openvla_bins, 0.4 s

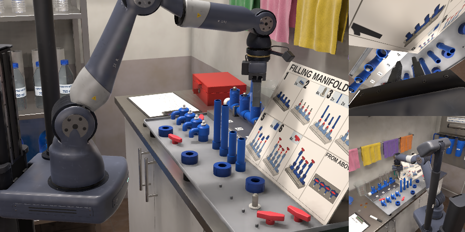R 236 -44 1352, 1 95 32, -20 32 -93, 30. Base. Camera 580, -1 -95 -31

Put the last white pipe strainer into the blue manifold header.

114 163 60 128 151 137 70 128 128 128
